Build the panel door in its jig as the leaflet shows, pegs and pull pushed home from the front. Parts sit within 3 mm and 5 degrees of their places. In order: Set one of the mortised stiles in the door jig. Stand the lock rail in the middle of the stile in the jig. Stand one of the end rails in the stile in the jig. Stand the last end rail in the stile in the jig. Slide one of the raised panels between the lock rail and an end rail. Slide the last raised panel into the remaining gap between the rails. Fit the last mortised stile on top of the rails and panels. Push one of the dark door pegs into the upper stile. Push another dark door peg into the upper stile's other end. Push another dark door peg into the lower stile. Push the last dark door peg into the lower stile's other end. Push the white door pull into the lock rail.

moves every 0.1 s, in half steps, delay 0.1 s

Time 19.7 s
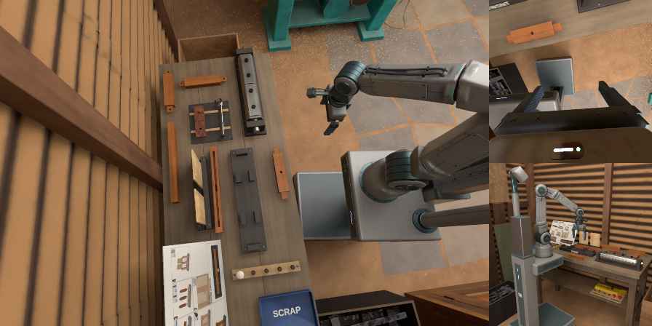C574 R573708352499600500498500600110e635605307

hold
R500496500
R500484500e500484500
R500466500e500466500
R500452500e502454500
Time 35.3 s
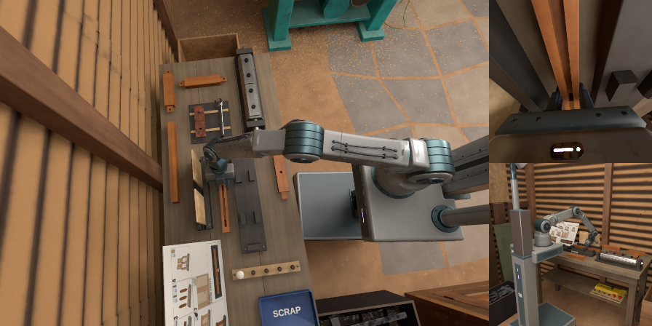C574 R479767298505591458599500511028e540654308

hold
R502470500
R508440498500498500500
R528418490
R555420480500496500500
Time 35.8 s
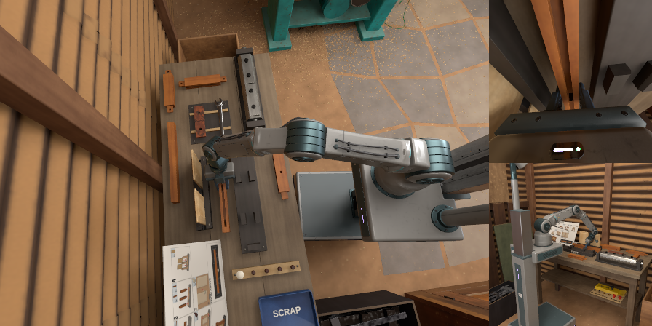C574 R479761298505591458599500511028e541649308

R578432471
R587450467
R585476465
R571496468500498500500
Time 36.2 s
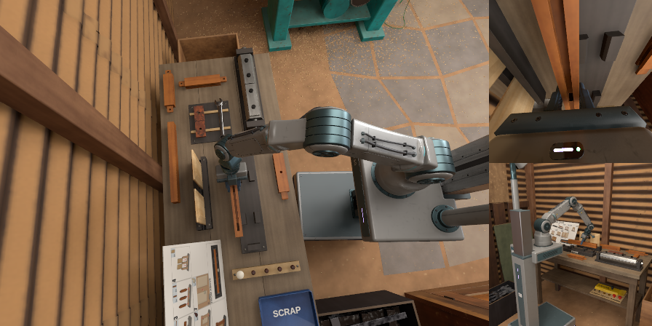C574 R495747292505591459599500513028e551627304

R547506480
R525504491500498498500
R510502498
hold
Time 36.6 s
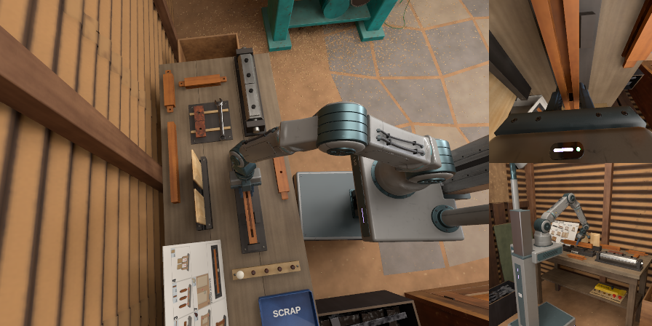C574 R504748289506591459599500514028e552624303

hold
R500498500
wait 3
R500510502498500502500e498504498
R502520502499502504500
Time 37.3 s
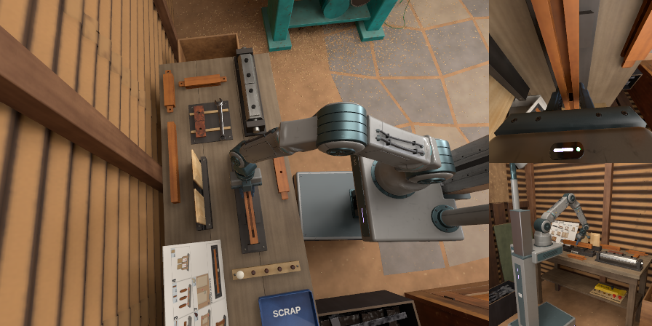C574 R504748288506591459599499514028e552624303

R502524502
R500520500
R500522500
R500524500
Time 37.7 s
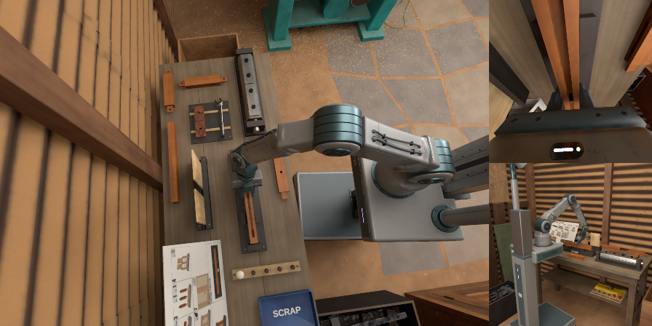C574 R504752289504591459599501513028e551626304

R500524500
R500524500
R500516500
hold
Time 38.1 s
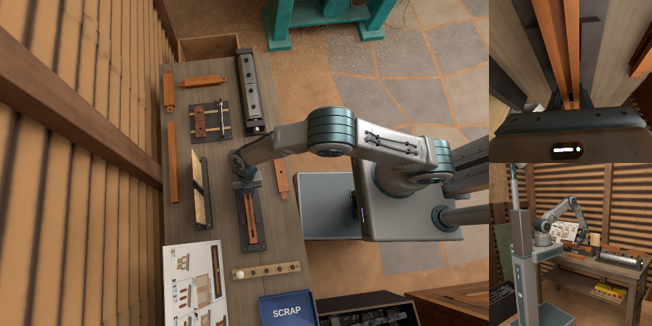C574 R505758289504591458599501513028e548630305

hold
R500504500500500500518
hold
hold
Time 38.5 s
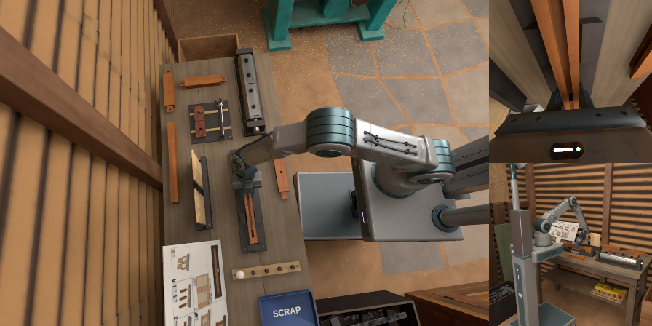C574 R504758289505591458599501513042e548631305

hold
hold
hold
R500470500
R502438502498500500500
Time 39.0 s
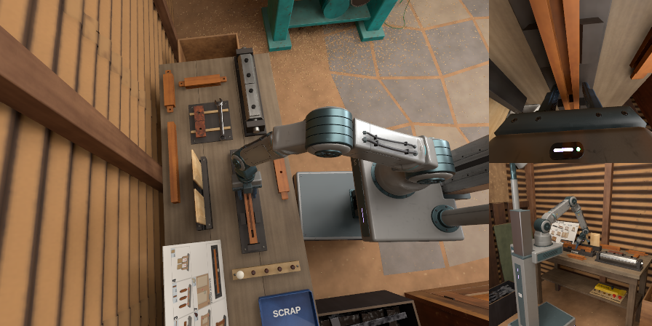C574 R505757289505591458599501513046e549630304

R511424506490500500500
R530434514477500499500
R554458531469500497500
R576482549464500496518
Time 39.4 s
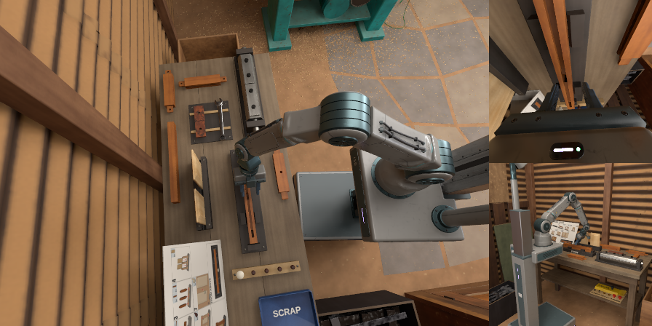C574 R508744290505586449599502513046e554622308

R587506559468500495500
R585522561474500495500
R583534562481500496500
R579540563487500497500
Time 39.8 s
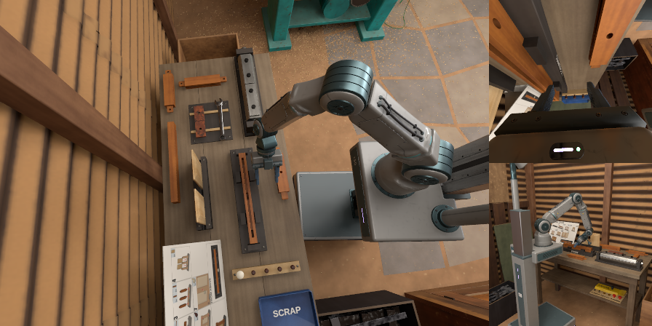C574 R528747304507573432599502512064e557624331

R570540558493500495500
R557534547
R537524531
R520514518
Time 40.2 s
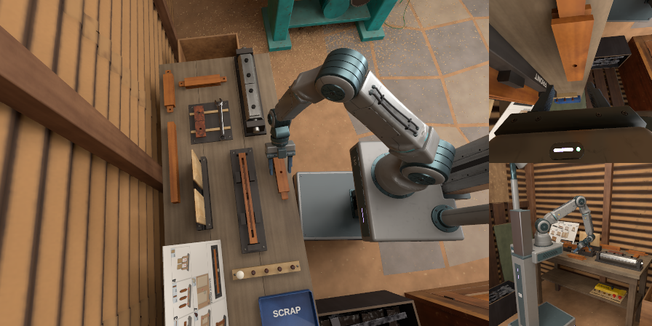C574 R539754314508570429599500512064e558629339

R508506507
hold
hold
hold
hold
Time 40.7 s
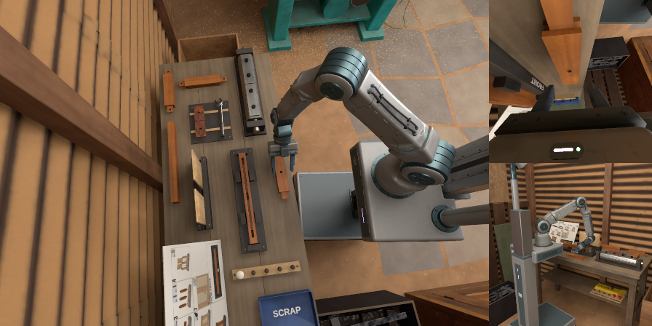C574 R541755315509571430599500512064e558630341

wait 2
R499524488
R501548477
R502554471500498500500
R503544475
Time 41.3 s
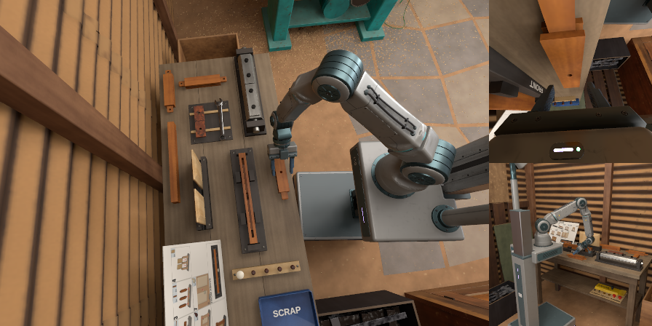C574 R541761312509571430599500512064e555636342

R504532479
R502526483
R500514492
hold
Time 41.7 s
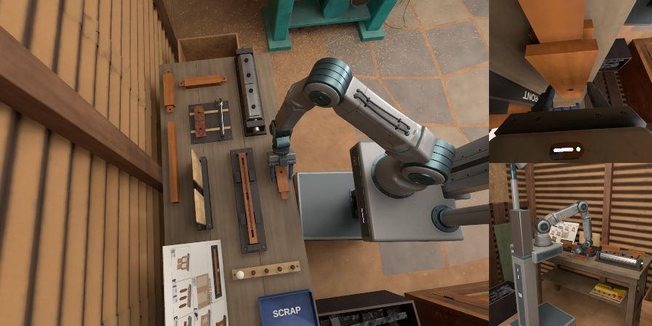C574 R541768308509571430599500513064e553640342

hold
R500500500500500500460
R500500500500500500460
R500500500500500500460
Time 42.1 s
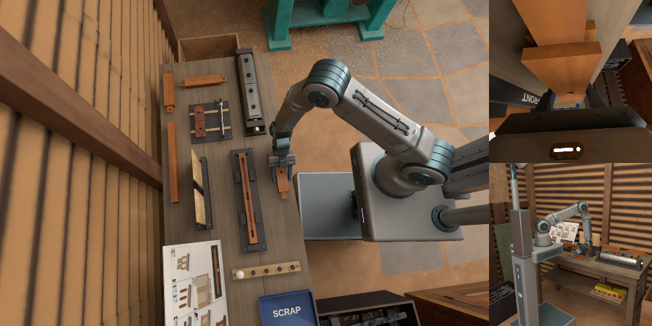C574 R541768308509571430599500513045e553640342

R500498500500500500490
R500498500500500500490
R500500500500500500490
R500500500
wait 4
R500472500502500502500
R498444500507496503500
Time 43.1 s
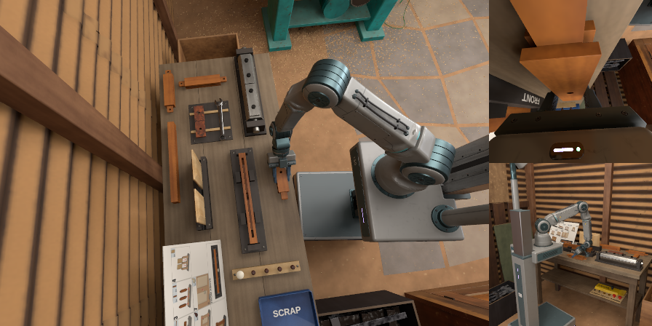C574 R541768308509571430599500513045e553640342

R490434494512488510500
R481444488518482519500
R470452484520480524500
R467456481516480527500
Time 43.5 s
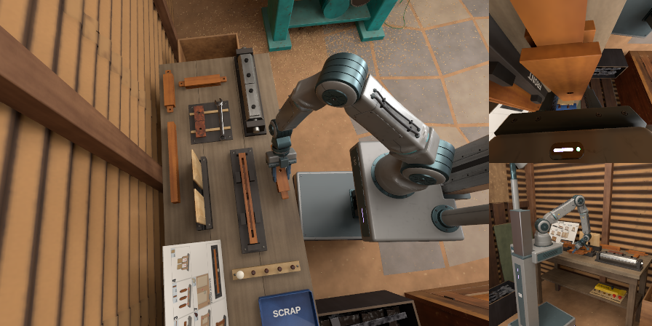C574 R538756306508578438597508522045e557627335

R464458477515480530500
R460460478515480532500
R460460478517480531500
R462462478519480529500
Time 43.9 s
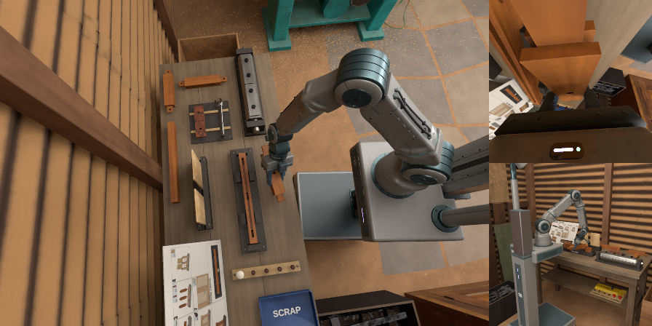C574 R530746301497586449588526540045e564614327

R463464479518480527500
R463464479518480527500
R463464479520478526500
R465466481522478526500
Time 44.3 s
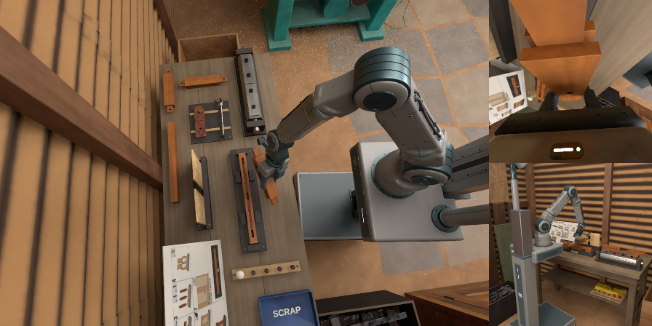C574 R523739298488590459577535554045e568608322

R467470481524478524500
R468472484525478521500
R470474486525478521500
R472476486527478521500
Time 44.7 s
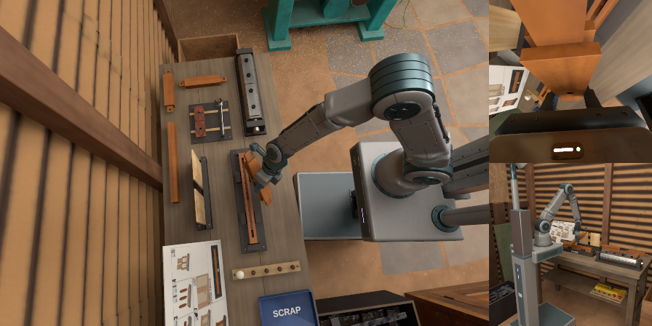C574 R515733293477594473559535573045e573602312

R475478489527478519500
R477482491526476517500
R480484492526476517500
R482488494526476517500
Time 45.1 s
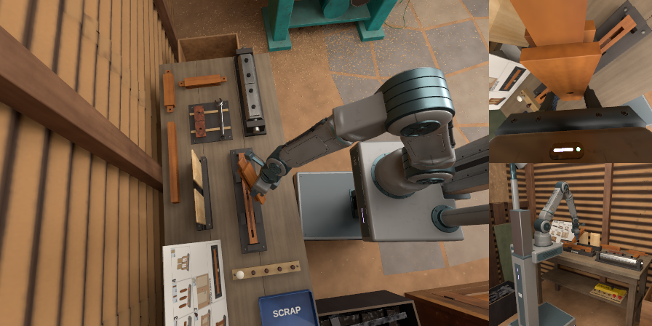C574 R510729291469594487541526587045e576599302

R482490494524476517500
R484492493525474519500
R487494497523474520500
R489498496519474522500
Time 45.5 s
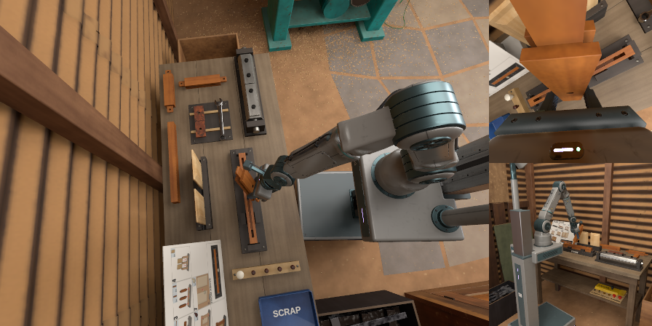C574 R507727290458591496521514597045e577598297

R489500498517474523500
R489500498516474525500
R491500496512476528500
R491500496508476529500
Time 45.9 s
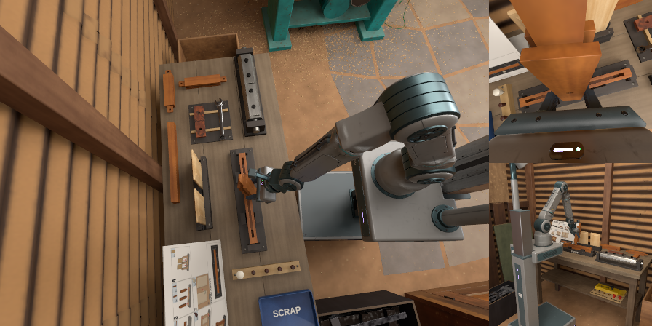C574 R505727289445584497504505600045e575599302

R491500498506478525500
R493500497505482523500
R497500497501488516500
R499500496500494510500
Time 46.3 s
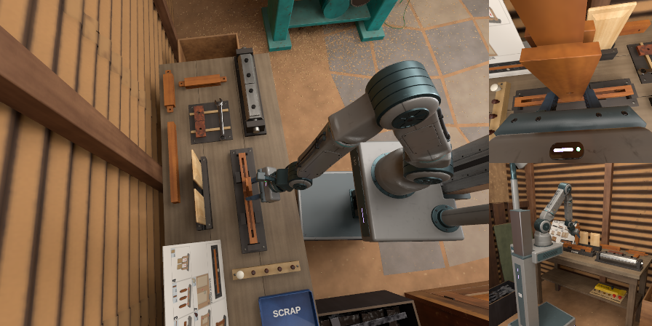C574 R504727289431572492488500599045e571603311

hold
hold
hold
hold
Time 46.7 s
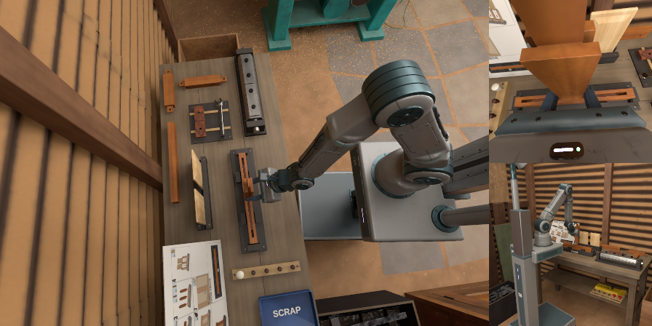C574 R504727288430571491487500599045e571603311

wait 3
R498504502500498502500
R499508504
R499512504e488512511
R500512502e488512509
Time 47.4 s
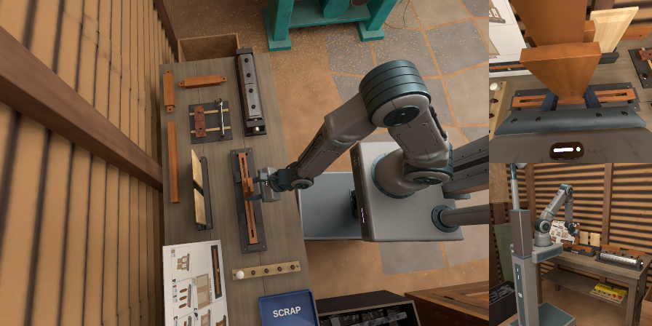C574 R503729289430570490487500599045e569605312

R500516500e485516505
R500520498e482518502
R500524498e480522502
R500528500
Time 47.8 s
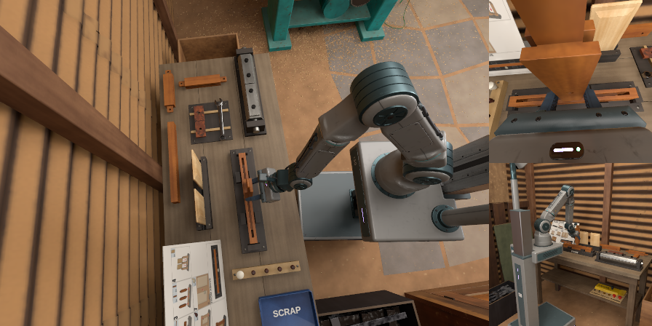C574 R503732289430570491487500599045e567607313

R500530500
R500526500
R500514500
hold
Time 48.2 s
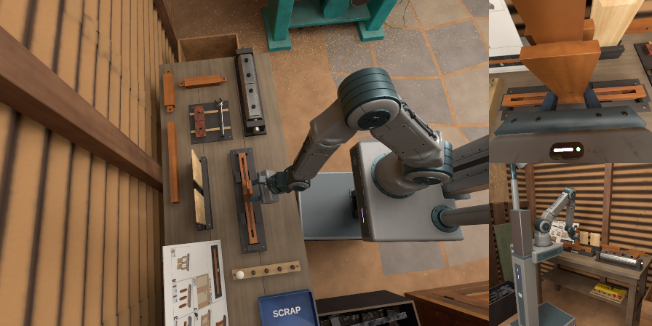C574 R503738289429570490486500599045e562612314

R500506502502500500500
hold
hold
R500506500502500500517
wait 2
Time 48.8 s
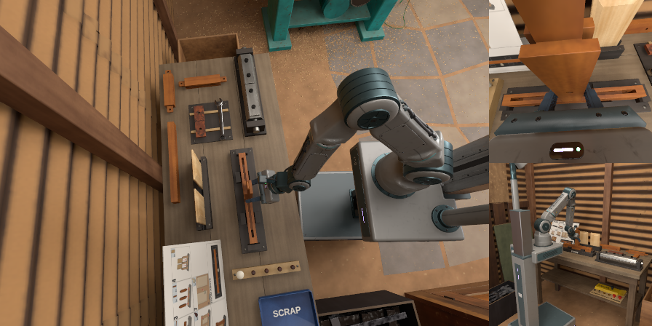C574 R503738289429570490486500599062e562613314

R500498502
hold
hold
hold
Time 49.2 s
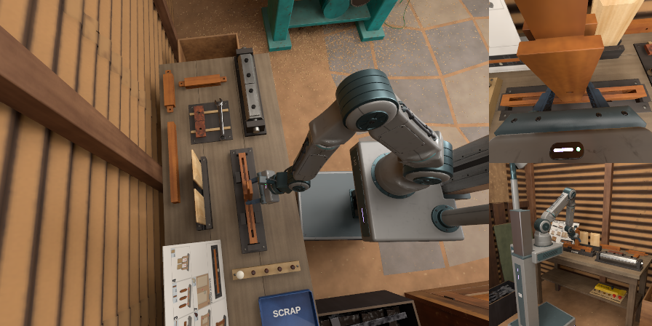C574 R503738289429570491486499599062e561613313

R523478503
R544456507500500498500
R555448517502500489500
R548458531503500477500
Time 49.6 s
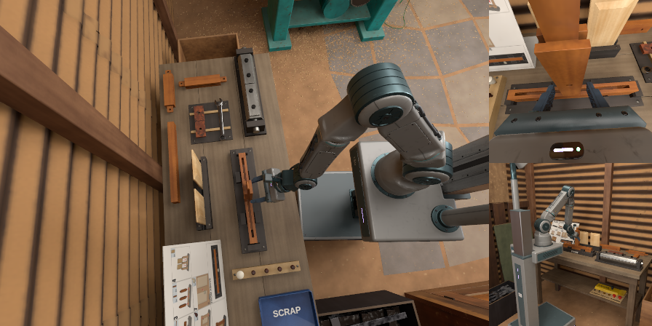C574 R509733290430571491487499599062e566608313

R530476561505500468500
R516490591504500464503
R505500609504500462500
R503504616504502462500
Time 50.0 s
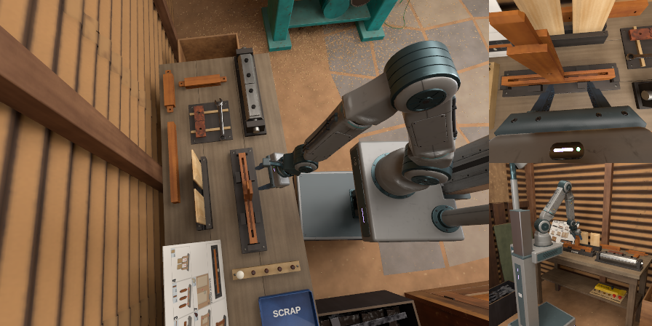C574 R514728304447585493486499599065e578598316

R503506616504502464500
R503506618504500464500
R503508618504500464500
R505508618504500464500
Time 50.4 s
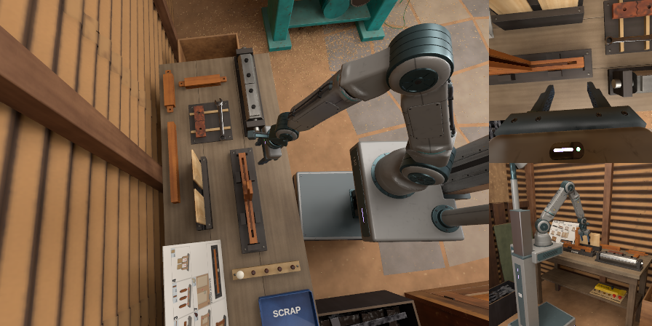C574 R515729328470595496486500599065e581599326

R507510615505502466500
R507512615505502468500e465538528
R505514616506500470500
R502514614504500472500
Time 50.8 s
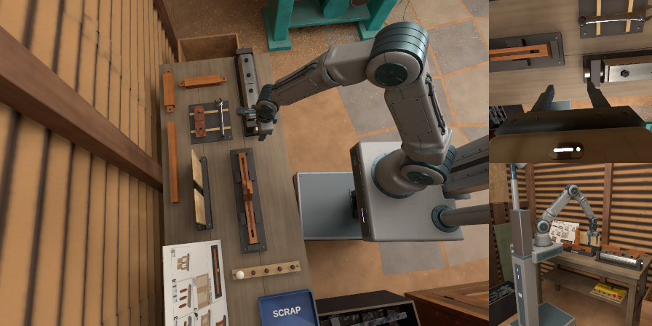C574 R516732352494600499487500599065e576606334

R503514616503502475500
R503516616504502479500
R500516615502500483500
R500518613503500485500
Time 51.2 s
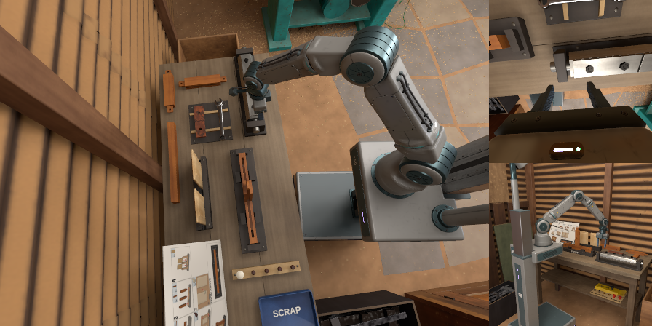C574 R516735376511599501488500599065e569617342

R498518615503500485500
R498518613503500487500
R496518611502498489500
R497516601502498491500
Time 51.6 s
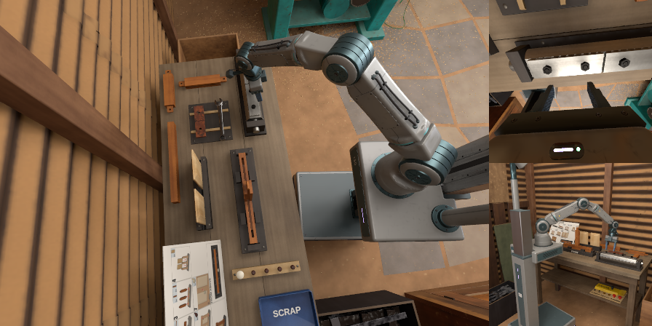C574 R515738400521598503487500599065e564632353

R498510564501500496500
hold
R500498502
hold
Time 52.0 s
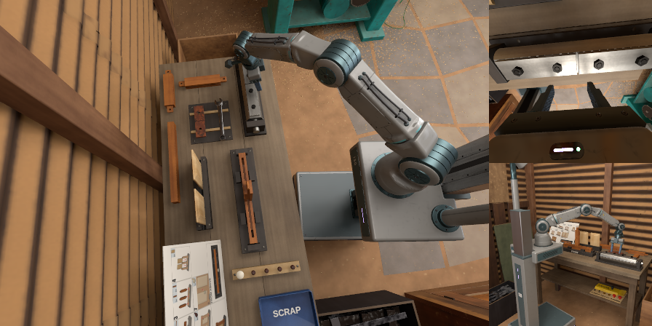C574 R515740410524597503487500599065e563644360

hold
B499500494
B497500483
B494500469
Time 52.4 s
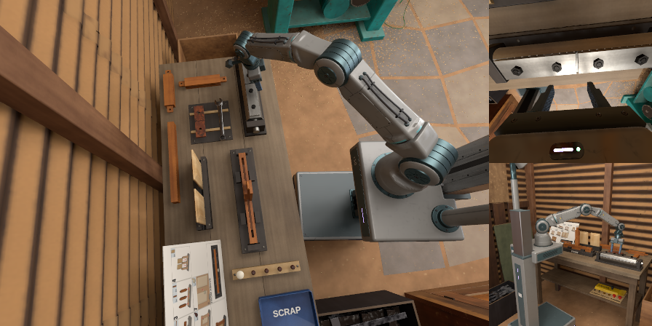C574 R516740411524597503488500599065e563644360

R503500503 B492500456
B490500446
B489501437
B488501429
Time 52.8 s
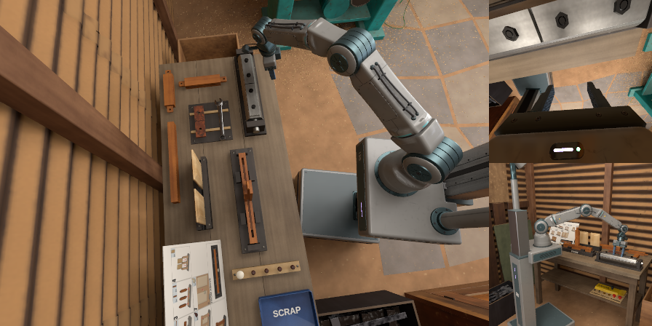C574 R538740430524597499503500600065e577644372

R503500501 B487501423
B485501420
B485501418
B485501417
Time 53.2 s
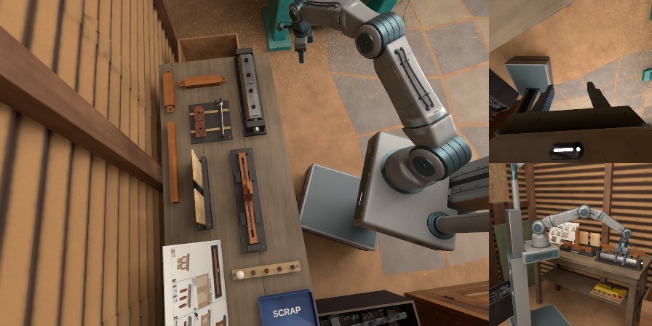C574 R576740451523597494525500597065e600644386

B485501418
B486501423
B487501429
B489501437
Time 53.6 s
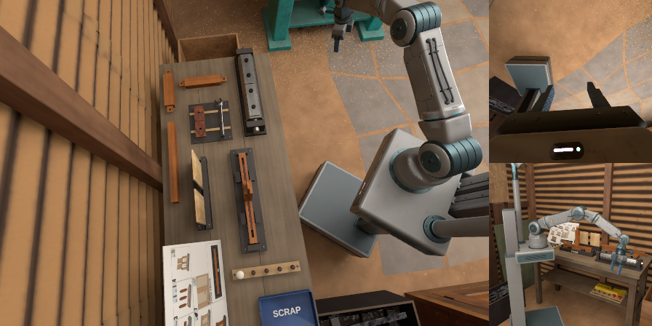C574 R612740462521597490544500590065e620644392

B490501447
B492501458
R497498500 B494501470
R496498499 B497500482
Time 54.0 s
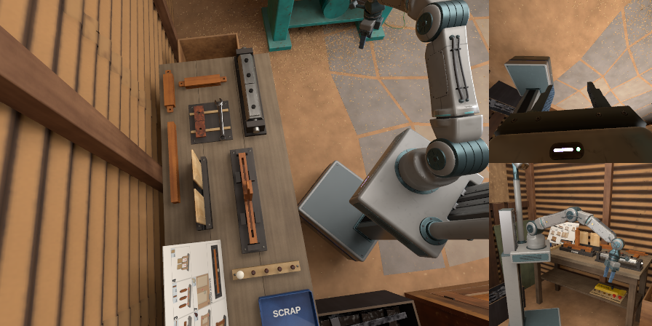C574 R639740465520597487556500583065e639644395

R496500499 B500500494
R496500499 B506500507
B515501520
B525501535
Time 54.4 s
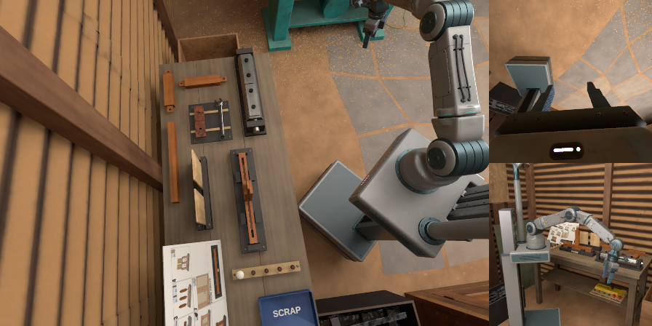C574 R640740466519597487557500582065e642644396

R494502501 B535502546
R496502499 B543502554
B550503562
R497500500 B555504570
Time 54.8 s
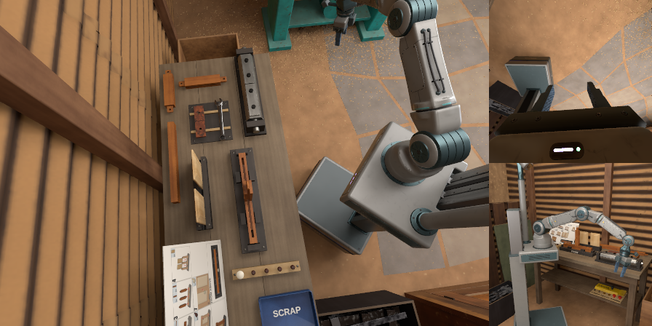C574 R604740470521597489545500589065e619644400

B560504577
R496500498 B562505579
B563505580
B562505580
